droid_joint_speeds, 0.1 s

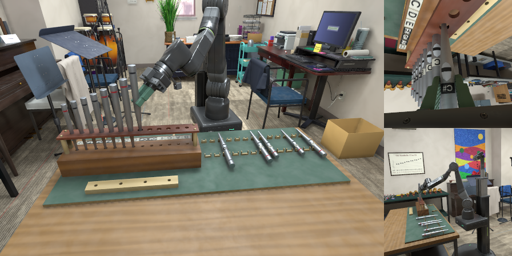R joints 34 24 92 -56 27 71, 495 -445 262, 36 -70 -62, 89 45 0, 22. Torso joints 359. Base. Camera 1214 -416 541, -85 19 -48, 22 98 0

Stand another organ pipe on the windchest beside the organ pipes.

[0.07, 0.11, 0.19, -0.54, -0.19, 0.56, 0.89, 0.000, 0.000, 0.000, 0.00]
